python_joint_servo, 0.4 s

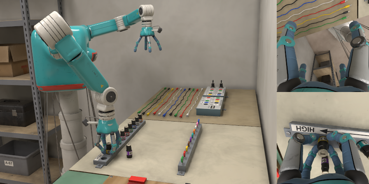R joints 12 107 -67 122 73 -36 8, 190 -528 30, -1 -1 -100, 91 42 -1, 26, tips 0 -20 123, 20 0 123, 0 19 122, -19 0 123. L joints 94 41 -64 90 -80 101 -19, 459 108 341, 0 0 -100, 0 -100 0, 126, tips 0 73 123, 73 0 123, 0 -73 123, -73 0 123. Torso joints 517. Base. Camera 185 -1582 498, 12 97 -23, 99 -13 -5
right.servo_j([0.215, 1.872, -1.166, 2.135, 1.273, -0.623, 0.133])
right.gripper.move(0.026)
right.move_thumb(0.000, -0.020, 0.123)
right.move_index(0.020, 0.000, 0.123)
right.move_middle(0.000, 0.019, 0.122)
right.move_ring(-0.019, 0.000, 0.123)
left.servo_j([1.638, 0.714, -1.114, 1.577, -1.394, 1.769, -0.339])
left.gripper.move(0.126)
left.move_thumb(0.000, 0.073, 0.123)
left.move_index(0.073, 0.000, 0.123)
left.move_middle(0.000, -0.073, 0.123)
left.move_ring(-0.073, 0.000, 0.123)
torso.move(0.517)
base.move(0.000, 0.000, 0.000)

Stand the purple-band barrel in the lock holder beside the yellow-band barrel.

right.servo_j([0.231, 1.945, -1.152, 2.177, 1.359, -0.623, 0.077])
right.gripper.move(0.036)
right.move_thumb(0.000, -0.024, 0.123)
right.move_index(0.024, 0.000, 0.123)
right.move_middle(0.000, 0.024, 0.123)
right.move_ring(-0.024, 0.000, 0.123)
